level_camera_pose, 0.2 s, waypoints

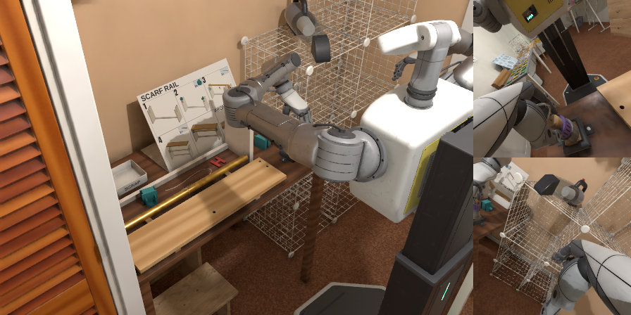R 636 867 1504, 0 100 0, -63 0 77, 104, tips 9 -10 133, 25 112 135, 7 113 135, -11 113 131. L 201 987 1380, 0 100 0, -79 0 62, 29, tips 15 -28 134, 24 -73 136, 7 -73 135, -11 -74 131. Base. Camera 1107, -1 63 78, 100 1 0
R659717626500600500437500577104t500500500i500500500m500500500r500500500 L550747595500600500421500562029t500500500i500500500m500500500r500500500 B500500500

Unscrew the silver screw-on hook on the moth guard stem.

L550747595500600500421500561008t501494500i500505500m500505500r500506500 B500499500
